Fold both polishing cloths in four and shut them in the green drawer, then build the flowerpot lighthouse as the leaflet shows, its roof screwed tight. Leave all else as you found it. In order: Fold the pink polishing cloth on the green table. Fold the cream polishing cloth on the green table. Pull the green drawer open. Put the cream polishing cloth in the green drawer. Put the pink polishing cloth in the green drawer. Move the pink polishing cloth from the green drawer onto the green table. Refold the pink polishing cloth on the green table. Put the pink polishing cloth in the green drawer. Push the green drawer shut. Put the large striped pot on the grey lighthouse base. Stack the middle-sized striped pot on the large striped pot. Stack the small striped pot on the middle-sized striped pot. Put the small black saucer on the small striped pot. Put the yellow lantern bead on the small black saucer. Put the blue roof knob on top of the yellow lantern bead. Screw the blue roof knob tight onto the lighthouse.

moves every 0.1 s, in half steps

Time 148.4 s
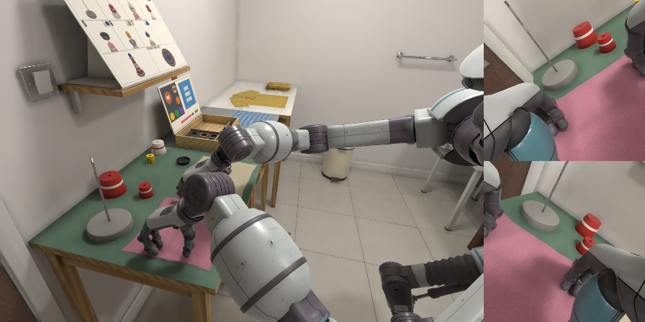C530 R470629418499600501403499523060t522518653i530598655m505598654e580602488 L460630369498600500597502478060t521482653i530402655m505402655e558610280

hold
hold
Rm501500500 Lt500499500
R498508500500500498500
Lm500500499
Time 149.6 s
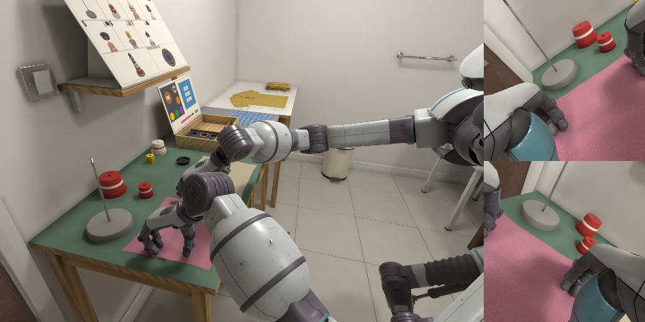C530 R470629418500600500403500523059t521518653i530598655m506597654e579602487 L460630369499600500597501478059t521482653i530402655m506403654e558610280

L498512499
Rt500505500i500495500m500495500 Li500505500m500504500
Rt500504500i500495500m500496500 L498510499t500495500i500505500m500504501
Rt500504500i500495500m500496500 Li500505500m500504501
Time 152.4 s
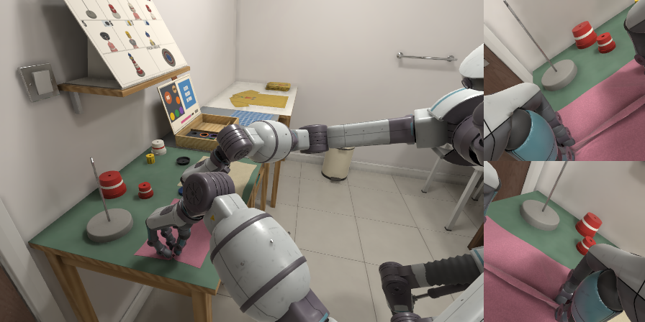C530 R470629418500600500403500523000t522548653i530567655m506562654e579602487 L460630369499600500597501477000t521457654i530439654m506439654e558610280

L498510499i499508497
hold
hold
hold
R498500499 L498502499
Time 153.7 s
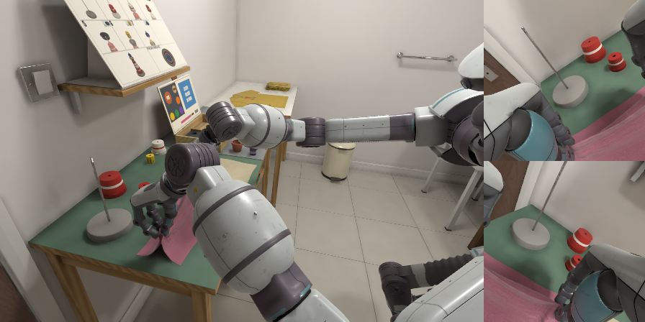C530 R462612419501600500402501522000t522549653i530567655m506561654e574593483 L451613371500600500597500478000t521456654i530439654m506439654e551603287

R457446509 L459446508
R465452507 L465454509
R475466506 L475468506
R484482504 L486482503
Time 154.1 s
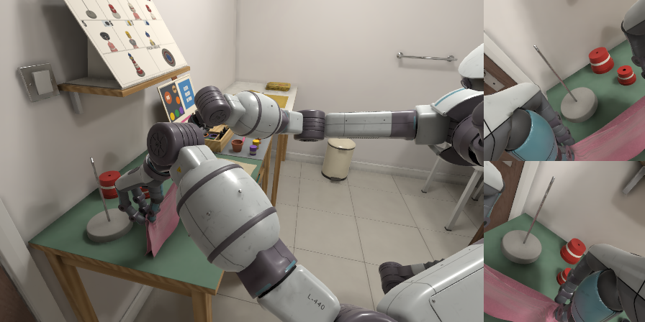C530 R455603420501600500402501522000t522549653i530567655m506561654e570584479 L445605372501600500597500478000t521456654i530439654m506439654e546597294

hold
hold
hold
hold
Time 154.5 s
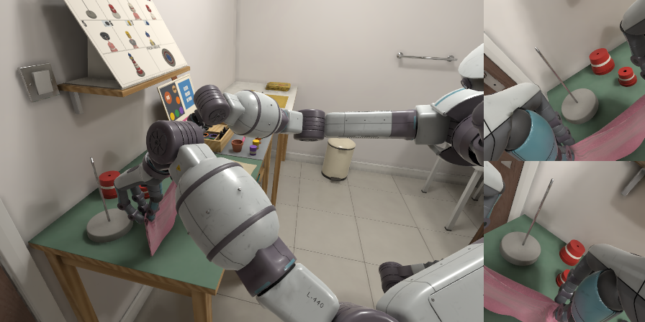C530 R454603420501600500402501522000t522549653i530567655m506561654e570583478 L444604372500600500597500478000t521456654i530439654m506439654e546596295

hold
hold
hold
hold
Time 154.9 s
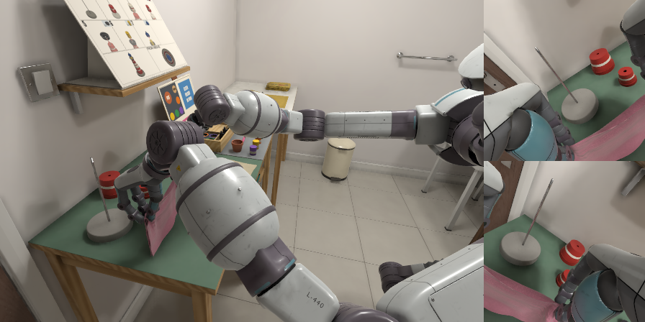C530 R454603420501600500402501522000t522549653i530567655m506561654e570584478 L444604372500600500597500478000t521456654i530439654m506439654e546596295

hold
hold
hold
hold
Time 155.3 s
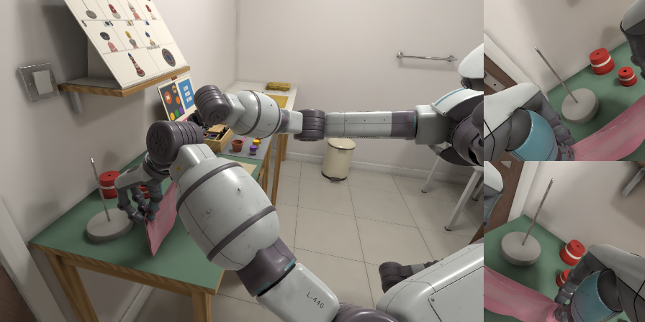C530 R454603420501600500402501522000t522549653i530567655m506561654e570584478 L444604372500600500597500478000t521456654i530439654m506439654e546596294

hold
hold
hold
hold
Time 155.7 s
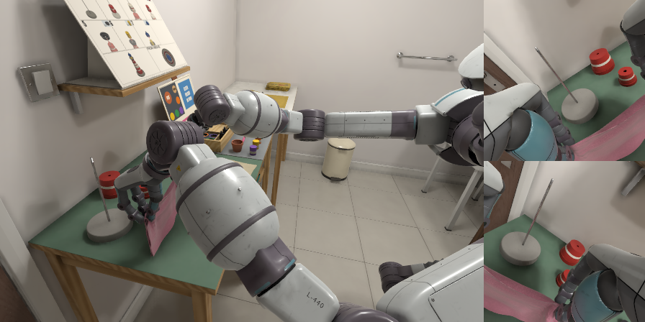C530 R454603420501600500402501522000t522549653i530567655m506561654e570584478 L444604372500600500597500478000t521456654i530439654m506439654e546596294

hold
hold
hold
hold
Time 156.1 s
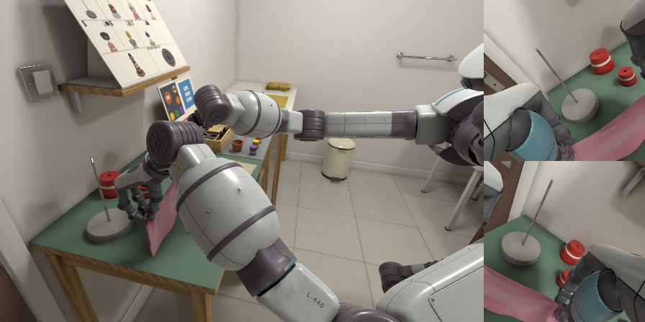C530 R454603420501600500402501522000t522549653i530567655m506561654e570584478 L444604372500600500597500478000t521456654i530439654m506439654e546596294

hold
R522512496502500508500 L519512495500500508500
R546524492504502517500 L543524489503500518500e536534437
R563534490505502521500 L560536485505500521500
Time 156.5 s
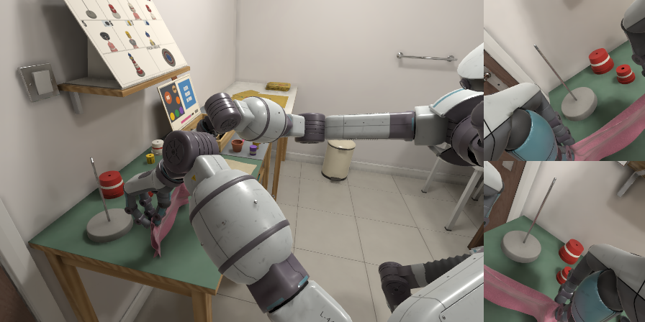C530 R460606419492600502403492523000t522549653i530567655m506561654e573588483 L450608371491600501597509478000t521456654i530439654m506439654e550600288

R569538487505500521500e541552556 L567538481505500521500
R569544487505500519500e541548549 L568544483505502519500
R567548487504500516500e539546540 L564548486504502516500
R566550485503500514500e537546532 L564548486503500514500
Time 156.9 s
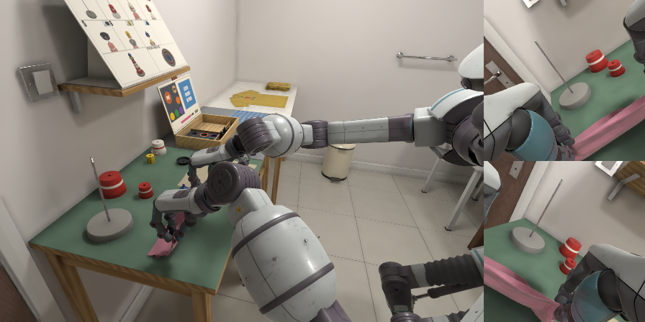C530 R474615417478597505405477522000t522549653i530567655m506561654e582599494 L464617368477597504595523478000t521456654i530439654m506439654e562609273

R566548483503500514500e536544528 L564548484503500514500
R566546483503500514500e535544524 L566546483503500514500
R566542485503500514500e533540523 L566542483505500513500
R559536487503500512500e530534519 L559534487503500512500
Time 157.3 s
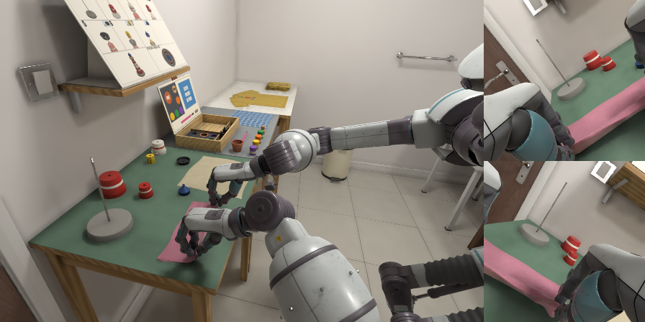C530 R488624413467594508408466521000t522549653i530567655m506561654e589609499 L477626364467594507592534479000t521456654i530439654m506439654e575615260

R547528490502500510500t501512496e524526512 L545528489502500510500
R525514494t500506498i499496498m500503500 L526516495501500506500t501492497i500502499m499497499
Rt500493500i499509500m500513501 Lt501503499i500488502m499488500
Rt500485500i499511499m500515500 Lt501510500i500480501m500485500
